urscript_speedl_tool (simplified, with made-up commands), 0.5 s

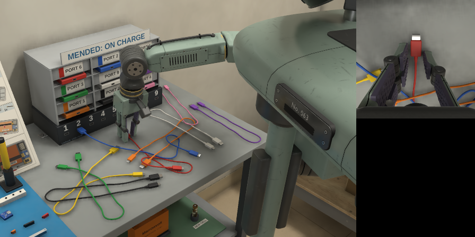R -131 715 1092, -10 99 14, 79 0 61, 24. Base. Camera 737, 1 52 85, 100 -2 0

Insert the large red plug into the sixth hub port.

speedl(in_tool([0.000, 0.000, 0.001, 0.00, 0.00, 0.00]), a=5)
rq_move(255)
set_base([0.000, 0.000, 0.000])
